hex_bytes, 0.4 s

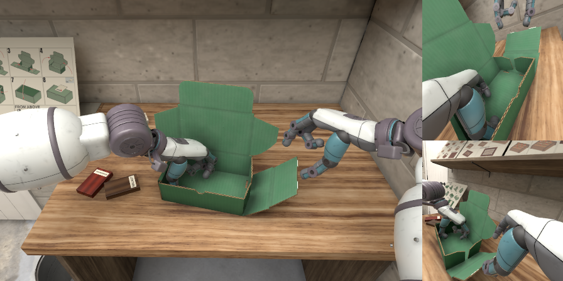R 188 416 436, -46 88 13, -32 -30 90, 41, tips 21 15 153, 22 99 155, 9 54 93. L -47 551 470, 9 99 -8, -74 2 -67, 35, tips 23 -20 137, 23 -96 140, 8 -54 93. Base. Camera 1379, -1 65 76, 100 1 0

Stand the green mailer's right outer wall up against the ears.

6E778487763983FAF5A828008188008008118017F38007FE800800800800800800AB9800800800800800800800800800800800800
